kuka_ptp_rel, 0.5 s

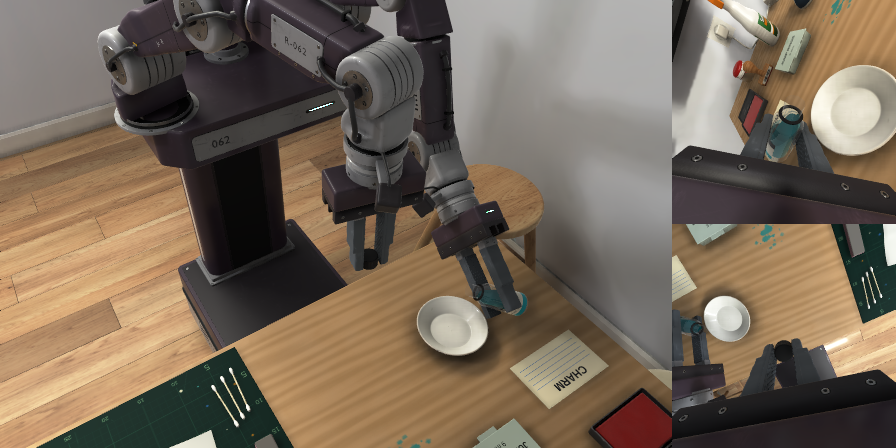R joints -13 52 45 0 84 -154, 547 -71 186, 0 0 -100, -22 -98 0, 23. L joints -9 55 105 0 -40 -75, 651 98 71, 86 -13 -50, -52 -18 -84, 33. Torso joints 573. Camera 935 -369 727, -60 38 -71, 54 84 0

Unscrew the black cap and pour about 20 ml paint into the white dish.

R: PTP_REL {A1 0.01, A2 -0.03, A3 0.20, A4 0.00, A5 -0.16, A6 -0.01}
R: GRIP(0.3)
L: PTP_REL {A1 0.06, A2 0.09, A3 -0.14, A4 -0.15, A5 0.01, A6 -0.83}
L: GRIP(22.8)
